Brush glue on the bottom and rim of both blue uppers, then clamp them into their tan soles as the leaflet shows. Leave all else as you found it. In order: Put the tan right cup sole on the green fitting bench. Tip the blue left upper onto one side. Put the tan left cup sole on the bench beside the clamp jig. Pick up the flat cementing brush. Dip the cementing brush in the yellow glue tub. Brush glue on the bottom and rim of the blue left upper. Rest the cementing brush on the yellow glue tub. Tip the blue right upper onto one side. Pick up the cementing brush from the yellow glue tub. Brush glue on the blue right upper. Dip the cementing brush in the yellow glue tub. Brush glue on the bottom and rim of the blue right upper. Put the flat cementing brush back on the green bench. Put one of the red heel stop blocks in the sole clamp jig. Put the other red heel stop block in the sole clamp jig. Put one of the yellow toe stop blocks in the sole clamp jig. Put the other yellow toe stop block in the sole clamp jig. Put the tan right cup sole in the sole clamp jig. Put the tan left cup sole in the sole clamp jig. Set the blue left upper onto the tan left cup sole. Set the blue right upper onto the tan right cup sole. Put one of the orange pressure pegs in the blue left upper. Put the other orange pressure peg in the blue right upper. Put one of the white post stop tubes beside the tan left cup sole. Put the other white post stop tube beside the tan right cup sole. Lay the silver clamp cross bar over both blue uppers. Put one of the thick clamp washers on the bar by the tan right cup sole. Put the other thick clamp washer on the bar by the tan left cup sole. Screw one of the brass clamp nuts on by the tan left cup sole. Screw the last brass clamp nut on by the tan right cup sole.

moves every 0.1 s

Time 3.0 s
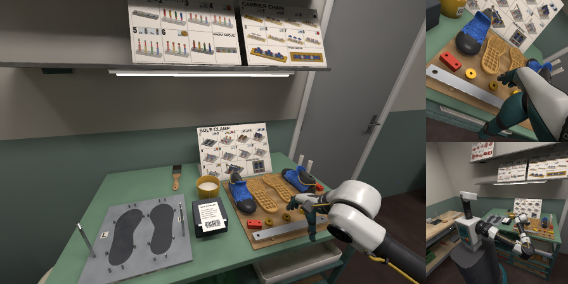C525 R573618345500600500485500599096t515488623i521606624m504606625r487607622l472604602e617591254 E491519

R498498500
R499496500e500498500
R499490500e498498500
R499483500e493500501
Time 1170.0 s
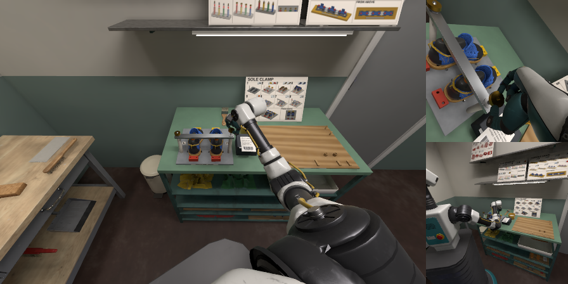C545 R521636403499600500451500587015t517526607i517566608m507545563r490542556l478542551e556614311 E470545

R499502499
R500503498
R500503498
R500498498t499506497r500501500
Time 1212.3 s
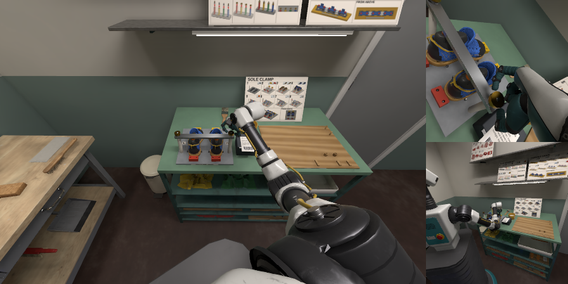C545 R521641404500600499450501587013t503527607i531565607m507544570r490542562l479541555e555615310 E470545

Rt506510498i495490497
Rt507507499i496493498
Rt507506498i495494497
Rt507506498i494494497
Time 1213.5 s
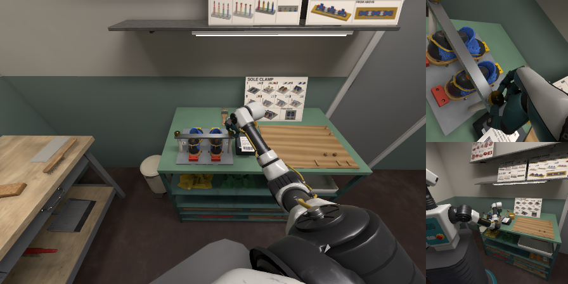C545 R521641404500600499450500587014t517526607i517567608m507544570r490542562l479541555e555615310 E470545

Rt500497500
Rt496498500i504503500
Rt491500500i509500500
Rt487502500i512497501
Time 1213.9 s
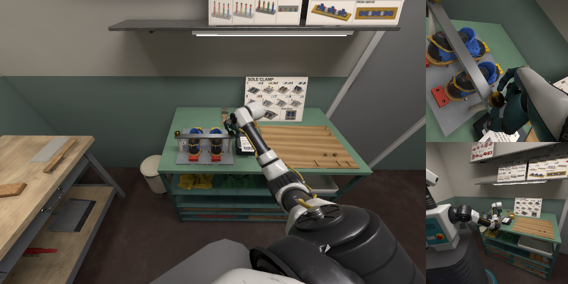C545 R521641404500600499450500587019t513523607i522571608m507544570r490542562l479541555e555615310 E470545

Rt488503500i510496500
Rt495505500i504494500
Rt502508499i498492498
Rt506510498i495490497
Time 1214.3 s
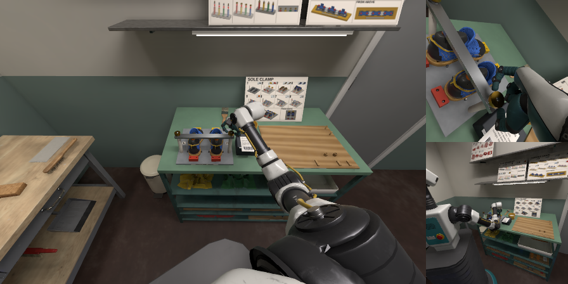C545 R521641404500600499450501587011t504528607i530564607m507544570r490542562l479541555e555615310 E470545

Rt507508498
Rt507506498i496493497
Rt507506498i495494497
Rt508506498i494494497
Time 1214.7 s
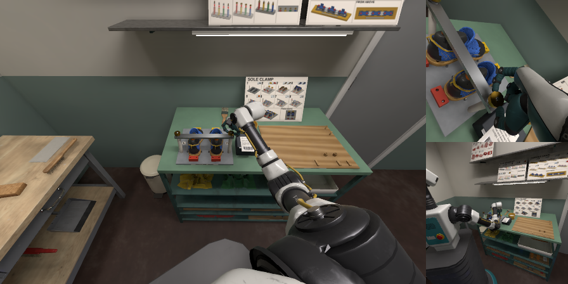C545 R521641404500600499450501587010t506529607i529564608m507544570r490542562l479541555e555615310 E470545

R499499498t508505497i493494496
Rt509505496i494493496
Rt509506496i495492496
Rt508506496i496492496
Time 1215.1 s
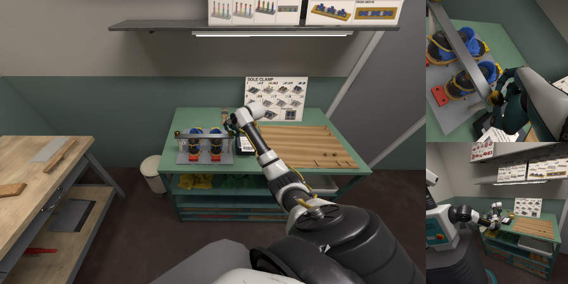C545 R521641404500600499450500587013t513528608i522567609m507544570r490542562l479541555e555615310 E470545

Ri496491496
Rt502498499i497499499
Rt501497499i499502499
Rt500496500i500504500
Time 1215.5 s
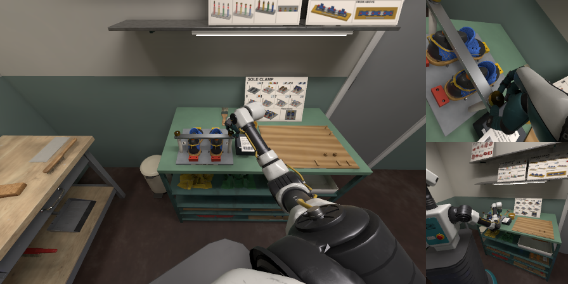C545 R521642404500600499450500587016t517525607i517567608m507544570r490542562l479541555e555615310 E470545

Rt498498500i502504500
Rt493500500i507501500
Rt488502500i511498500
Rt488503500i512496500
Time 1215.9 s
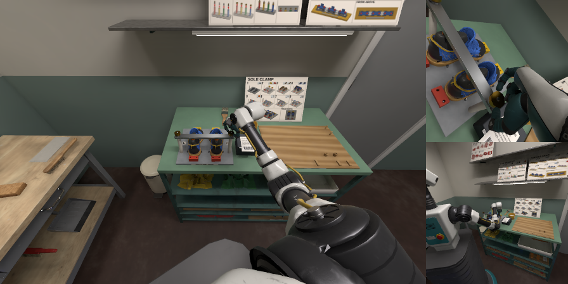C545 R521641404500600499450501587018t511524607i524570608m507544570r490542562l479541555e555615310 E470545

Rt492504500i507495500
Rt499506499i500493499
Rt505509498i496491497
Rt506510498i495491497
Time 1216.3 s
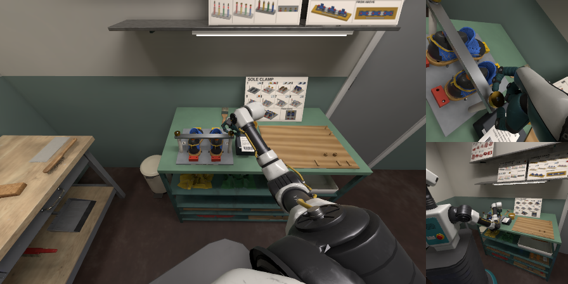C545 R521641404500600499450501587009t504529606i529563607m507544570r490542562l479541555e555615310 E470545

Rt507506499
Ri495493497
Rt508505498i495494497
Rt508505497i494494496
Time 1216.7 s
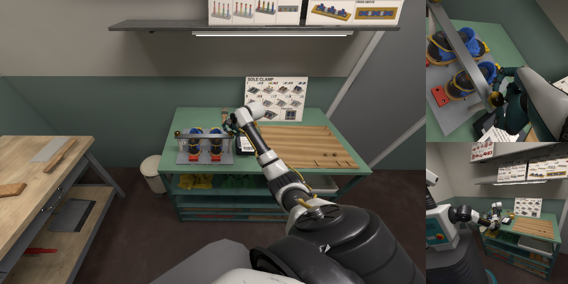C545 R521641404500600499450501587010t507529608i528564609m507544570r490542562l479541555e555615310 E470545

Rt509505497i494493496
Rt509505496i494493496
Rt508506496i494492496
Rt507506496
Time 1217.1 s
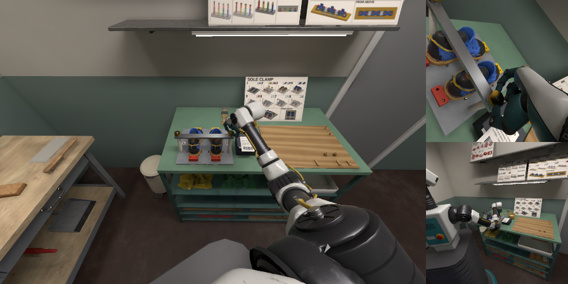C545 R521641404500600499450501587013t515528608i521567609m507544570r490542562l479541555e555615310 E470545

hold
Rt501498499i499501499
Rt500496499i499504499
Rt499496500i501504500
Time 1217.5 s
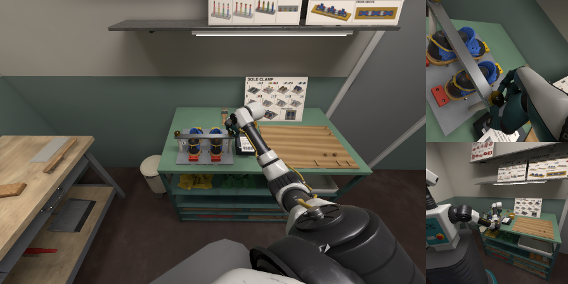C545 R521642404500600499450501587016t517525607i518568608m507544570r490542562l479541555e555615310 E470545

Rt495498500i505502500
Rt490501500i510499500
Rt487503500i511496500
Rt490504500i509495500
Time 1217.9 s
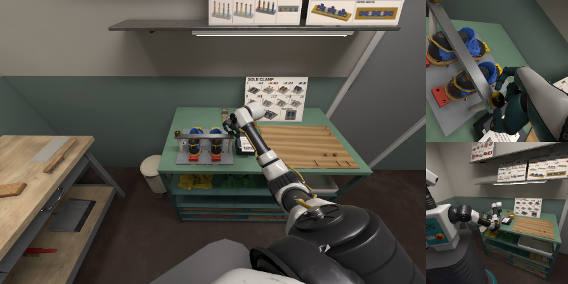C545 R521641404500600499450501587018t508524607i527569608m507544570r490542562l479541555e555615310 E470545

Rt496505499i503494499
Rt503508499i498492498
Rt506510498i495491497
Rt506507499i495493498
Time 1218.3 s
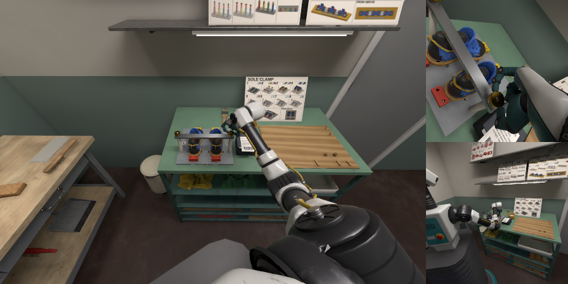C545 R521641404500600499450501587009t504530606i530563607m507544570r490542562l479541555e555615310 E470545

Rt507506499
Ri495494497
Rt508506498i495494497
Rt509505497i494494496
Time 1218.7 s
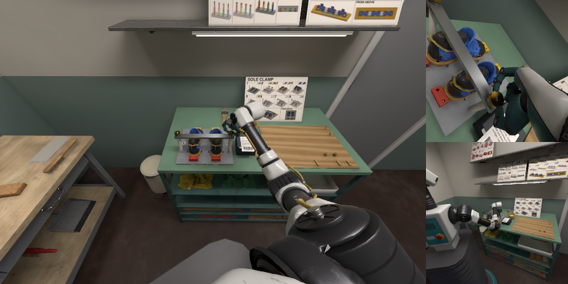C545 R521641404500600499450500587010t507529608i527565609m507544570r490542562l479541555e555615310 E470545

Rt509505496i494493496
Rt508506496i494492496
Rt507506496i495492496
hold
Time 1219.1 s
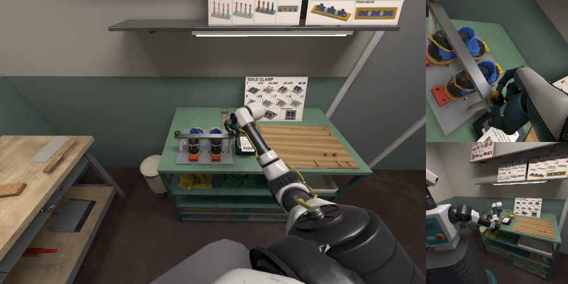C545 R521641404500600499450500587013t516528607i519567609m507544570r490542562l479541555e555615310 E470545

Rt502498499i498500499
Rt501497499i500503499
Rt500496500i500504500
Rt497498500i503503500
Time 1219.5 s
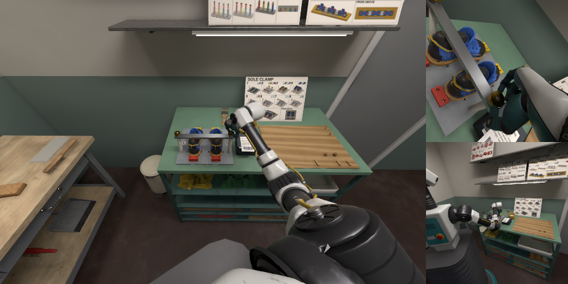C545 R521642404500600499450500587018t517524607i518569608m507544570r490542562l479541555e555615310 E470545

Rt492500500i508500500
Rt488502500i512497500
Rt488503500i511496500
Rt493504500i505495500
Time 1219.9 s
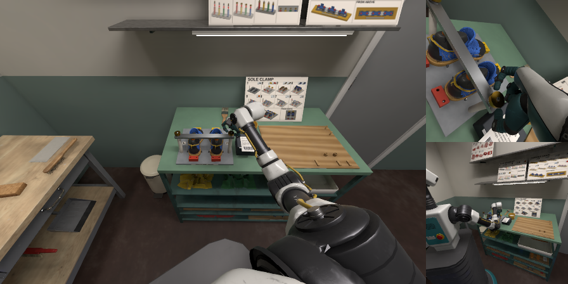C545 R521641404500600499450501587016t506525607i530568608m507544570r490542562l479541555e555615310 E470545

Rt500507499i499493498
Rt505510498i495491497
Rt507508498i495492497
hold
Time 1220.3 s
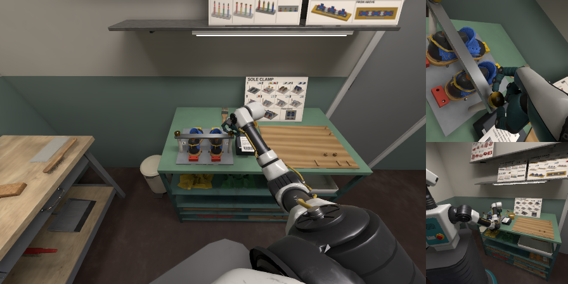C545 R521641404500600499450501587009t505530607i529563607m507544570r490542562l479541555e555615310 E470545

Rt507506498i495493497
Rt508506498i495494497
Rt508505497i494494496
Rt509505496i494493496
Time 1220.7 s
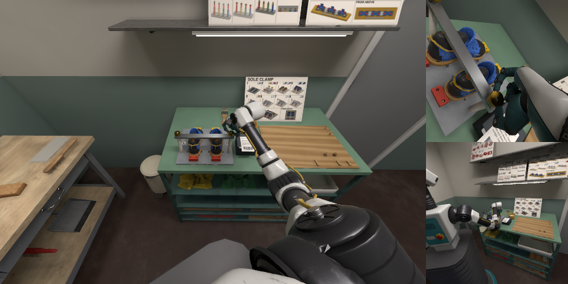C545 R521641404500600499450500587011t509529608i526566609m507544570r490542562l479541555e555615310 E470545

Rt508505496i494492496
Rt508506496i495492496
hold
Rt502498499i498499499
